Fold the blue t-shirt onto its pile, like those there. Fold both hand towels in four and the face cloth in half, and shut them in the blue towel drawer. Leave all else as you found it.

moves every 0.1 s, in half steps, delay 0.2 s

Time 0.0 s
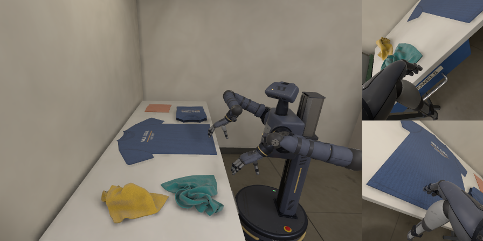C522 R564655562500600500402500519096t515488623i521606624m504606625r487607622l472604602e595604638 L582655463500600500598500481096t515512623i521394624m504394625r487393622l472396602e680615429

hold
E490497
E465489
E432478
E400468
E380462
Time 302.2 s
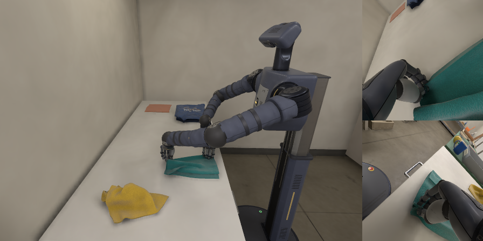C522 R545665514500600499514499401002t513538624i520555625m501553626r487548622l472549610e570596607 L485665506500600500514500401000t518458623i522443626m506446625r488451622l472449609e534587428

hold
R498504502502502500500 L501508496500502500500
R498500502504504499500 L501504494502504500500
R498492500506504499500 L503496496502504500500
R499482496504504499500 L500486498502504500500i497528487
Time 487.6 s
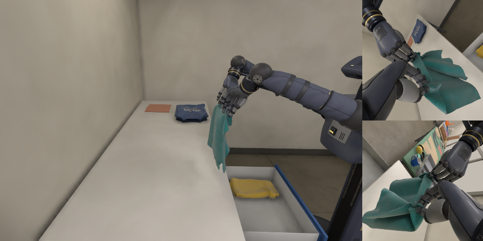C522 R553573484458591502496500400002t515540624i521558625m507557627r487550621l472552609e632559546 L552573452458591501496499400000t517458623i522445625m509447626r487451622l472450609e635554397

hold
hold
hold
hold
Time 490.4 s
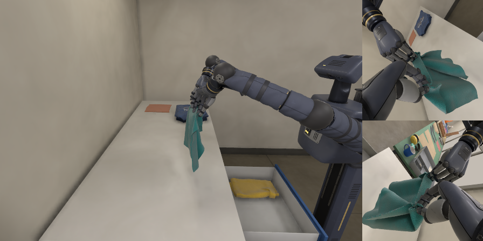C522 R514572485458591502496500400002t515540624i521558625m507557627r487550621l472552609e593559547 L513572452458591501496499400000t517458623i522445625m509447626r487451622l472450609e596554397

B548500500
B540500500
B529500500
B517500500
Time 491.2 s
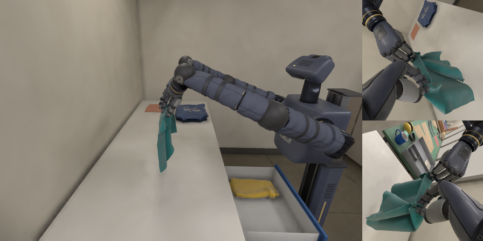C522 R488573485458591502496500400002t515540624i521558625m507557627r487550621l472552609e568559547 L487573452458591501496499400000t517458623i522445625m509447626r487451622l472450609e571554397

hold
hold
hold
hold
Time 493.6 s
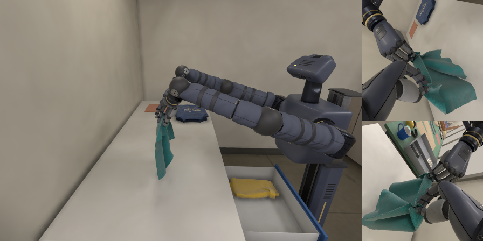C522 R483586487458591502496500400002t515540624i521558625m507557627r487550621l472552609e566566548 L482586454458591501496499400000t517458623i522445625m509447626r487451622l472450609e568561399

R508524500500500498500 L509524498
R511526498e501506515 L510524500500500498500
R512526500500500498500 L510526500
R514526501500500498500 L514528501498500498500
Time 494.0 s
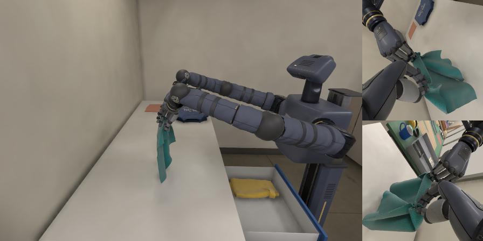C522 R485592487459591502496500400002t515540624i521558625m507557627r487550621l472552609e566569551 L484592454459591502496500400000t517458623i522445625m509447626r487451622l472450609e568563395

R516530499501500496500 L516530499499500496500
R518534500499500496500 L519534498
R520538500499500496500 L521538498501500496500
R529542500499500496500 L529542498501500496500
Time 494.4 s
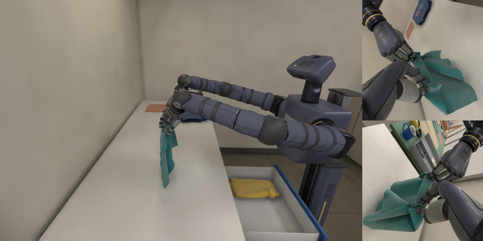C522 R488598487461592502496500400002t515540624i521558625m507557627r487550621l472552609e566572556 L487598454461592501496500400000t517458623i522445625m509447626r487451622l472450609e569565391

R539546498501500494500 L539546500501500494500
R547548499501500494500e509514535 L547548497499500494500
R547546497499500494500e510512533 L547546497499500494500
R531530500e508508522 L531528498
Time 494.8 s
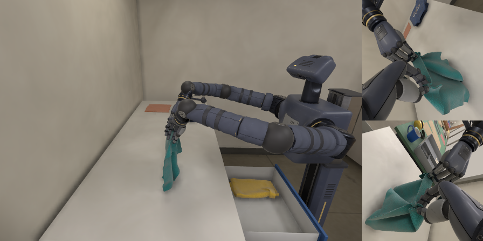C522 R496608486464593502496500400002t515540624i521558625m507557627r487550621l472552609e568576563 L495608454464593501496500400000t517458623i522445625m509447626r487451622l472450609e571568383

L510512500500500498500
R500500500500500498500
L500500500
hold
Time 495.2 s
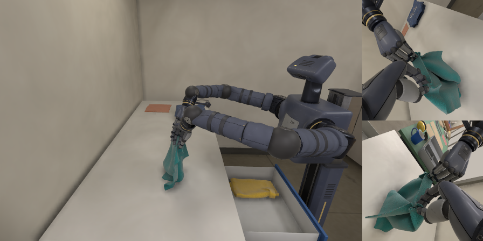C522 R500612486466594501496500400002t515540624i521558625m507557627r487550621l472552609e569577565 L499612454466594501496500400000t517458623i522445625m509447626r487451622l472450609e573569380

R502498500
hold
hold
hold
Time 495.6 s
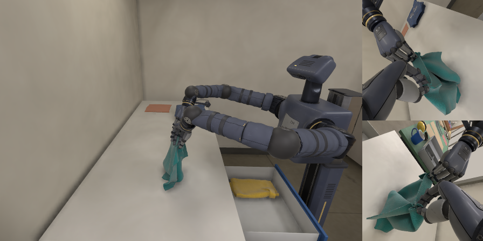C522 R500612486466594501496500400002t515540624i521558625m507557627r487550621l472552609e569577565 L499612454466594501496500400000t517458623i522445625m509447626r487451622l472450609e573569380

hold
hold
R525520499500500498500 L523520498499500496500
R547542497501500494500 L545542499499500494500
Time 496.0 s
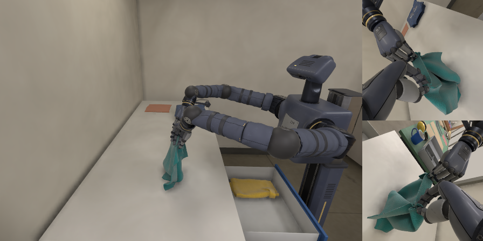C522 R500612486466594501496500400002t515540624i521558625m507557627r487550621l472552609e569577565 L499612453466594501496500400000t517458623i522445625m509447626r487451622l472450609e573569380

R553552498500500492500 L553552498500500492500
R549548498500500492500 L551548498502500492500
R547548499500500492500 L547548497500500492500
R545546499500500492500e510514520 L545546497500500492500
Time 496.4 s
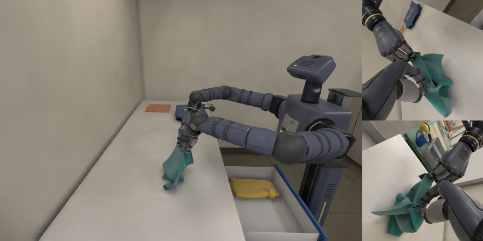C522 R511622486471596501496500400002t515540624i521558625m507557626r487550621l472552609e571581571 L509622453471596501496500400000t517458623i522445625m509447626r487451622l472450609e576571374

R547544499500500490500e509508516 L545544499500500490500
R545542499500500490500 L545544499500500490500e509506485
R545542497500500492500 L545542497500500492500
R543542498500500492500m498485492 L543540498500500492500
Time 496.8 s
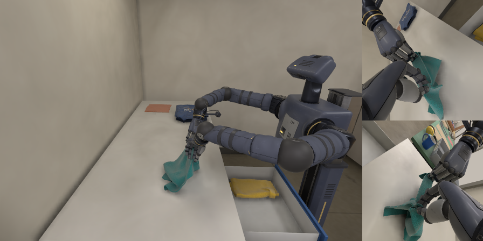C522 R521632485477597501496500400002t515540624i521558625m507557626r487550621l472552609e574583575 L519632453478597501496500400000t517458623i522445625m509447626r487451622l472450609e578574370

R543542498500498492500 L545542499500500492500
R543538498500498492500 L543538498500500492500
R543536498500500492500 L541536498500500492500
R541536498499500494500 L539536498499500494500
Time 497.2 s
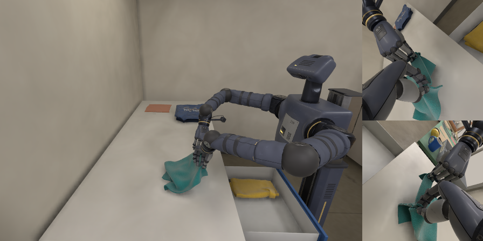C522 R530641485483599501496500400002t515540624i521558625m506557626r487550621l472552609e575587578 L529641452483599500496500400000t517458623i522445625m509447626r487451622l472450609e580575367

R539534500501500494500 L539534498499500494500
R539534500501500494500 L539532498501500494500
R537532499499500494500 L537530499501500494500
R535530499499500494500 L537530499
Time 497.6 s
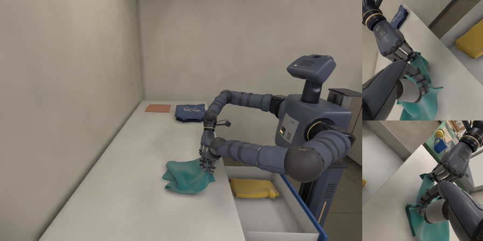C522 R538647485487599501496500400002t515540624i521558625m505557626r487550621l472552609e576590579 L536647452487599500496500400000t517458623i522445625m509447626r487451622l472450609e581577365

R535528499 L535530499499502496500
R533526498501500496500e503502505 L533526498499500496500
R531524498501500496500 L531526498499500496500
R529522500501500496500 L529522498501500496500
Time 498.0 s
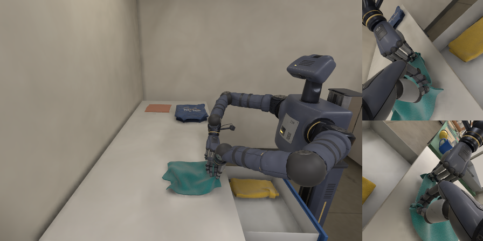C522 R546655484491600500496500400002t515540624i521558625m505556626r487550621l472552609e578593581 L545655452491600500496500400000t517458623i522445625m509447626r487451622l472450609e583580363

R529522500 L529522500501500496500
R527522499499500496500 L527520499
R525520499 L525520499498500498500
R522516500500500498500 L521516498501500496500
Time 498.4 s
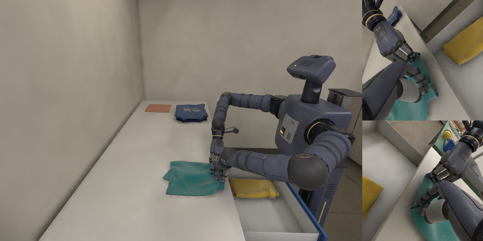C522 R553659484494600500496500400002t515540624i521558625m505556626r487550621l472552609e578595582 L551659451493600500496500400000t517458623i522445625m509447626r487451622l472450609e583581362

R515508499 L515510499
L506502499500500500500
R500500500 L500500500
hold
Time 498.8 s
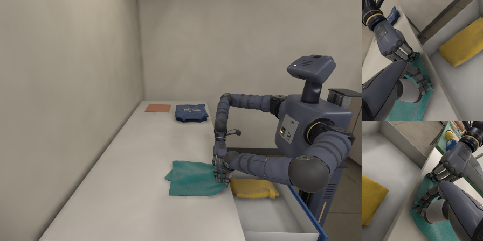C522 R556661484494600500496500400002t515540624i521558625m505556626r487550621l472552609e579596582 L554662451495600500496500400000t517458623i522445625m509447626r487451621l472450609e584582361

hold
R498492498 L498492498
R497486493 L499484494
R498480491 L497480493
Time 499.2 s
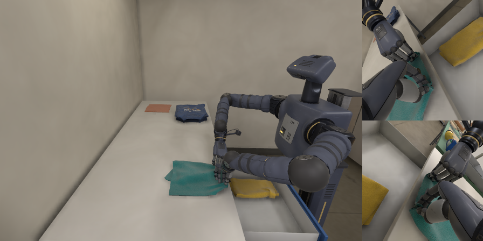C522 R555661484494600500496500400002t515540624i521558625m505556626r487550621l472552609e579595582 L554661451495600500496500400000t517458623i522445625m509447626r487451621l472450609e584582361

R498480491500500498500 L498480491
R495478493 L496478491
R495478493 L496476491
R496476491 L495476493
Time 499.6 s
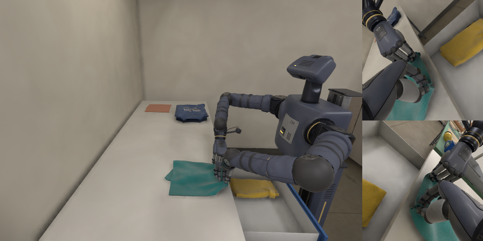C522 R555657482495600500496500400002t515540624i521558625m505556626r487550621l472552609e578594581 L553657449495600500496500400000t517458623i522445625m509447626r487451621l472450609e586580359

R498476491 L497476493
R495476493 L496476491
R495478493e495480495 L496476491
R495482493e495482495 L497482493
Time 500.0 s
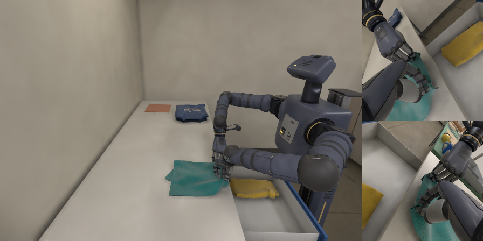C522 R554652481495600500496500400002t515540624i521558625m505556626r487550621l472552609e577592580 L553652448494600500496500400000t517458623i522445625m509447626r487451621l472450609e587579358

R496488497e497492495 L498488498
R498498510 L498500510
R500508522500502500500 L500510522
R504518533 L502518533e472494529
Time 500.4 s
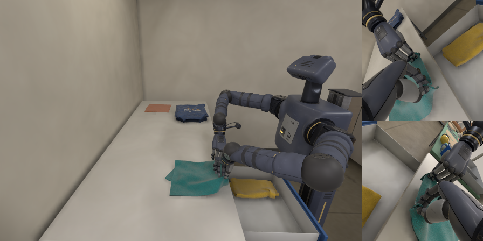C522 R553649480495600500496500400002t515540624i521558625m505556626r487550621l472552609e576589579 L552649447494600500496500400000t517458623i522445625m509447626r487451621l472450609e588578358

R503522537 L501522537
R503524537 L501522537
R502524533 L502524531
R502522529 L502522529
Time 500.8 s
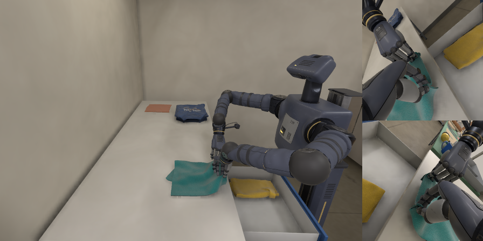C522 R553654488495600500496500400002t515540624i521558625m505556626r487550621l472552609e581592585 L552654455495600500496500400000t517458623i522445625m509447626r487451621l472450609e582577364

R500522529 L502522529500500500500
R502522529 L503520527
R501520527 L501520527
R501516525 L501518525
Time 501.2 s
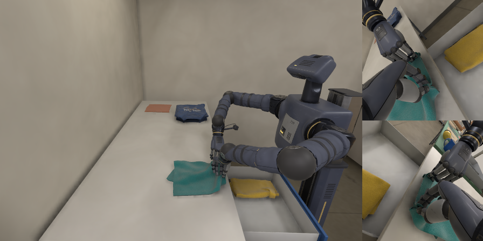C522 R554658493495600500496500400002t515540624i521558625m505556626r487550621l472552609e584594588 L552658460495600500496500400000t517458623i522445625m509447626r487451621l472450609e579578368

R502514523 L502514523
R502512521 L502512521
R500512518 L500512518
R500510518 L501510516
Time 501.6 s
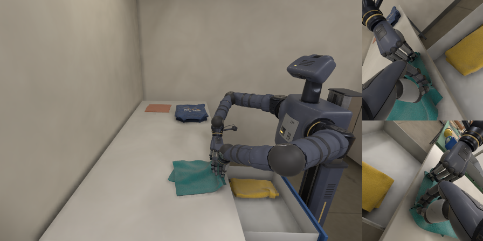C522 R554662499495600500496500400002t515540624i521558625m505556626r487550621l472552609e588596592 L553662466495600500496500400000t517458623i522445625m509447626r487451621l472450609e574579374

R501510516 L501508515
hold
L500502502
hold
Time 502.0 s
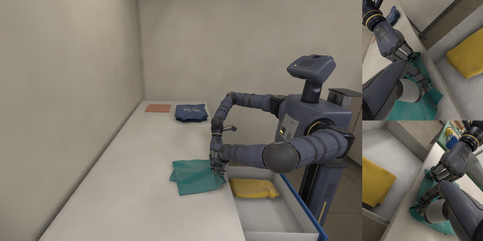C522 R554664502495600500496500400002t515540624i521558625m505557626r487550621l472552609e590597594 L553664469495600500496500400000t517458623i522445625m509447626r487451621l472450609e572579377

hold
hold
hold
hold
R500502500
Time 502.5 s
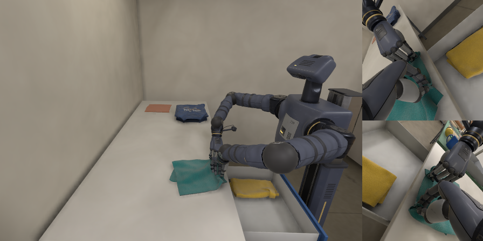C522 R554664502495600500496500400002t515540624i521558625m505556626r487550621l472552609e590597594 L553664469495600500496500400000t517458623i522445625m509447626r487451621l472450609e572580377

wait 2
R500500500
hold
Rt506537478i499479490m499487493r500501500l500501500 Lt503465479i497518491m496513493r500498500l500498501
Rt503518491i500491495m499497496r500508501l499507500 Lt500484492i498507496m496503497r500491501l499492501
Rt501494500i500505500m499508499r500514501l500514500 Lt498508500i498493500m498490499r500487500l500483501
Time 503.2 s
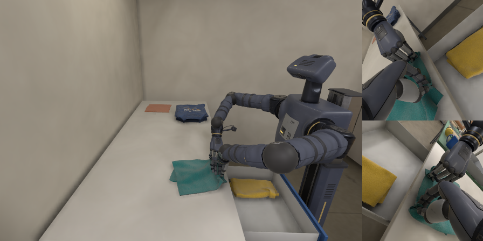C522 R554664502495600500496500400002t515540624i521558625m505557626r487550621l472553609e590597594 L553664469495600500496500400000t518458623i524445625m507447626r487451621l472449609e572580377

Rt500485501i498510500m500511500r501512500l501516500 Lt496517502i496487501m501487500r500483501l500485500
Rt500483501i499510500m500511500r500509499l502509500 Lt497519502i497487501m500484500r500489500l501491499
Rt500485501i499508500m500506500r500507500l501506500 Lt499513501i498492501m500491500r500492500l501494499
Rt500496500i500502500m500502500 Lt500504500i499498500m500496500
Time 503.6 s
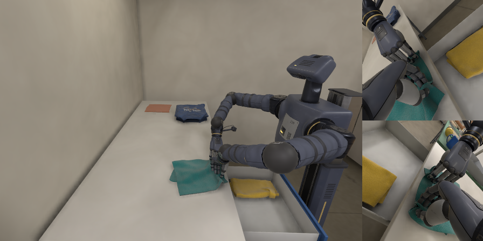C522 R554664502495600500496500400019t515531624i521565625m504565625r488563622l472567609e590597594 L553664469495600500496500400016t516468624i522436625m504437625r487436622l472434610e572580377

Rt500501500
Rm500499500 Lt500499500m500501500
hold
Rt500501500
hold
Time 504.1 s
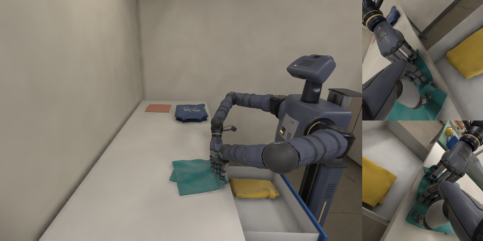C522 R554664502495600500496500400028t515525624i521569625m504568625r488569622l473571609e590597594 L553664469495600500496500400029t515475624i521431625m504432625r487431622l473429609e572580377

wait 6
R500498500t500497500i500503500m500503500r500503500l500503500 L500498500t500503500i500497500m500497500r500497500l500497500
R500494500 L500494500
R500492500 L500492500
R500492500 L500494500
R500492502 L500494498
R500492502 L500492498
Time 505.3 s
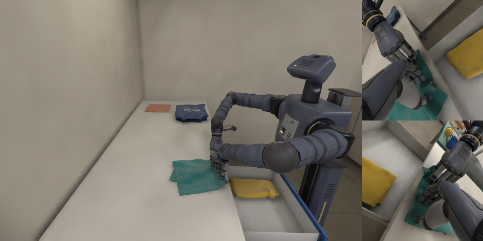C522 R554663502495600500496500400034t515522624i521571625m504571625r487572622l473574609e590596594 L553663469495600500496500400034t515478624i521429625m504429625r487428622l473427609e572579377

R500492500500502500500 L500492500
R500492500 L500492500
R500490500500502500500 L500490500
R500490500 L500490500
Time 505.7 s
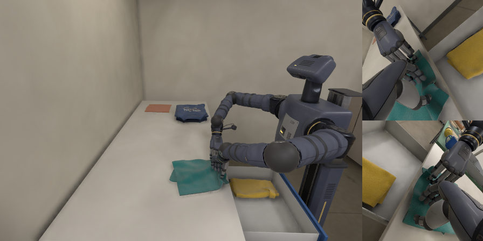C522 R554661502495600500495500400034t515522624i521572625m504571625r487572622l473574609e591595594 L553661469495600500496500400034t515478624i521428625m504429625r487428622l473427609e573578377

R500490500500502500500 L500490500
R500490500500504500500 L500490500
R500488500500504502500e503486505 L500488500
R500488500500504500500 L500488498
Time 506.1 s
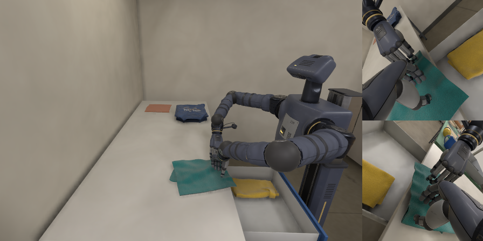C522 R554659502495600500494500400034t515522624i521572625m504571625r487572622l473574609e591595595 L553659469495600500496500400034t515478624i521428625m504429625r487428622l473427609e573577376

R500488500500504500500 L500488498
R498488500498506500500 L500488498
R498488500498506500500 L498486498
R500486500500506500500 L498484498
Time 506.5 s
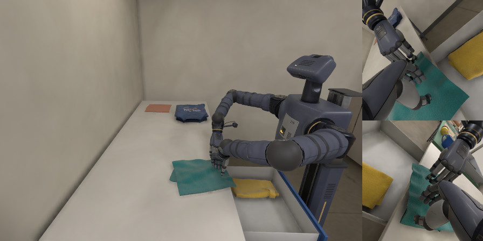C522 R554656502495600500490500401034t515522624i521572625m504571625r487572622l473574609e592592595 L552656469495600500496500400034t515478624i521428625m504429625r487428622l473427609e574576375

R500486500500510500500 L495484495
R498484500500514500500 L490482490500498498500
R496484499500520498500 L485480485
R496484497499524496500 L481478482500496498500
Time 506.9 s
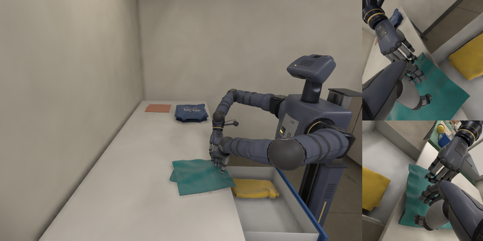C522 R553654502495600500483499401034t515522624i521572625m504571625r487572622l473574609e592591596 L552653468495600500496500400034t515478624i521428625m504429625r487428622l473427609e575575374

R496484497499528496500 L476478477499496496500
R496482497498530498500 L473478474499496496500
R496484497498534498500 L473480472501494496500
R496486497498536498500 L471480472501494496500
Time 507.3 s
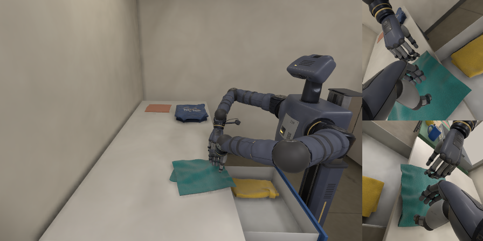C522 R553650502498600500465499406034t515522624i521572625m504571625r487572622l473574609e593590596 L547648463497600500499500400034t515478624i521428625m504429625r487428622l473427609e577575371

R499488496500534498500 L469484471500494498500
R499490496500532498500e493492495 L471486474500496498500
R499492496498520498500 L481492484
hold
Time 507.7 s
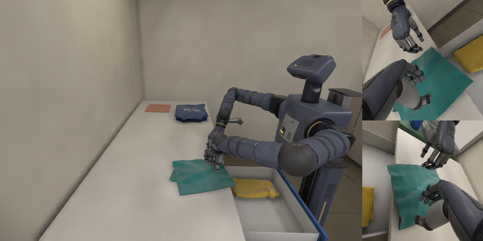C522 R552647501499600500445499416034t515522624i521572625m504571625r487572622l473574609e593589596 L542645458499600500503500400034t515478624i521428625m504429625r487428622l473427609e579576368

R500500500500502500500
hold
hold
R500498498500512500500 L488498489498498500500
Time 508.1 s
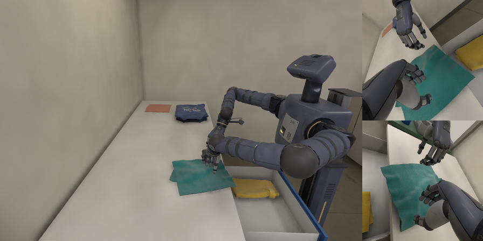C522 R552646501500600499437499422034t515522624i521572625m504571625r487572622l473574609e592588596 L539644456500600500503500400034t515478624i521428625m504429625r487428622l473427609e579576368

R501496496500526500500 L478496479498496500500
R500496492500532498500 L471494474500494500500
R500496490500532500500 L471496472
R500498488500532500500 L469496471500496500500
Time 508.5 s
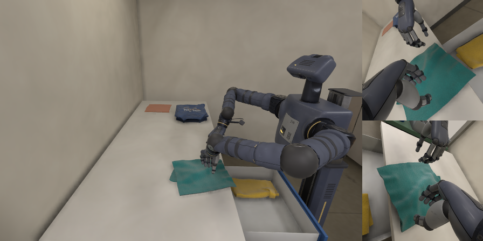C522 R552646500500600499428499430034t515522624i521572625m504571625r487572622l473574609e590589594 L536643453500600499505499400034t515478624i521428625m504429625r487428622l473427609e580576367

R498498487502534500500 L469498473500496500500
R499496485502534500500e467496471 L471498474500496500500
R499498484500532500500 L471498474500496500500
R502498482500532500500 L470498476500496500500
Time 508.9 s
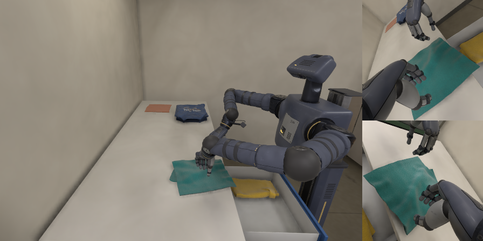C522 R552645497500600500413500450034t515522624i521572625m504571625r487572622l473574609e585590589 L529643447500600500508500400034t515478624i521428625m504429625r487428622l473427609e580578366

R502498482500532500500 L471498480500496500500
R499498484500530500500 L473498482500496502500
R499500484500530500500 L475498483500496500500
R501500484502528500500 L476500485500496500500
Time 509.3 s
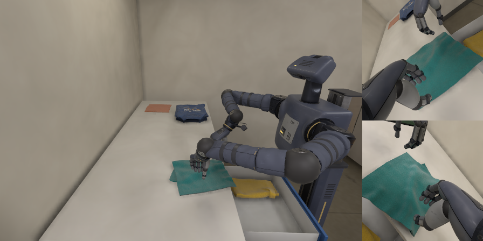C522 R552645494500600499404500472034t515522624i521572625m504571625r487572622l473574609e578590581 L523642443500600500511500401034t515478624i521428625m504429625r487428622l473427609e580579366

R501500484502526500500 L478502489500496500500
R499500485500526500500 L480502490
R501502486500526500500e477498463 L481500492500496500500
R501502484500524500500 L481500492
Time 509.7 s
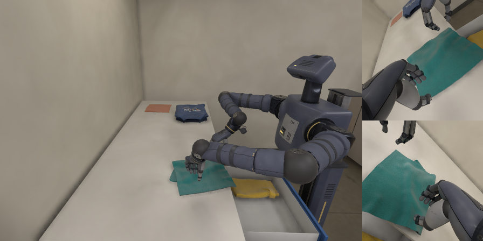C522 R552645490500600500400500493034t515522624i521572625m504571625r487572622l473574609e572592573 L518642440500600500514500401034t515478624i521428625m504429625r487428622l473427609e579580367

R501502484500522500500 L483502493500496502500
R501504484500522498500 L483502493
R501502484500522500500 L485502493500498500500
R501502486500520500500 L485502495500496500500
